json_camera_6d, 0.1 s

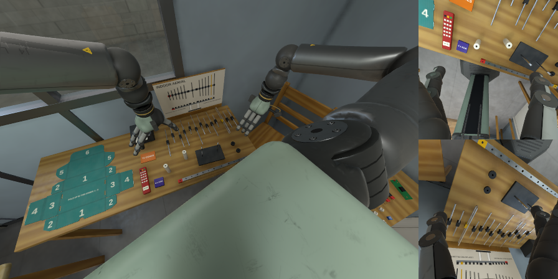R 206 -86 704, -20 62 76, -58 55 -60, 126, tips 0 -76 145, 23 100 131, 0 74 147, -23 100 131. L -200 -10 562, 0 54 84, 81 -50 32, 126, tips 0 76 145, 23 -102 129, 0 -74 147, -23 -102 129. Base. Camera 759, 0 -54 -84
{"right": {"position": [0.206, -0.086, 0.704], "rotation": [0.788, 0.562, -0.250, -0.583, 0.552, -0.596], "gripper": 0.126, "thumb": [0.000, -0.076, 0.145], "index": [0.023, 0.100, 0.131], "middle": [0.000, 0.074, 0.147], "ring": [-0.023, 0.100, 0.131]}, "left": {"position": [-0.200, -0.010, 0.562], "rotation": [-0.592, -0.677, 0.436, 0.806, -0.498, 0.321], "gripper": 0.126, "thumb": [0.000, 0.076, 0.145], "index": [0.023, -0.102, 0.129], "middle": [0.000, -0.074, 0.147], "ring": [-0.023, -0.102, 0.129]}, "base": [0.000, 0.000, 0.000]}

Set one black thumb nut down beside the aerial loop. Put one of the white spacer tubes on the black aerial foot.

{"right": {"position": [0.181, -0.071, 0.706], "rotation": [0.846, 0.501, -0.180, -0.486, 0.588, -0.647], "gripper": 0.126, "thumb": [0.000, -0.075, 0.145], "index": [0.023, 0.103, 0.128], "middle": [0.000, 0.074, 0.147], "ring": [-0.023, 0.103, 0.128]}, "left": {"position": [-0.200, -0.010, 0.561], "rotation": [-0.592, -0.678, 0.435, 0.806, -0.498, 0.320], "gripper": 0.126, "thumb": [0.000, 0.076, 0.145], "index": [0.023, -0.102, 0.129], "middle": [0.000, -0.074, 0.147], "ring": [-0.023, -0.102, 0.129]}, "base": [0.000, 0.000, 0.000]}
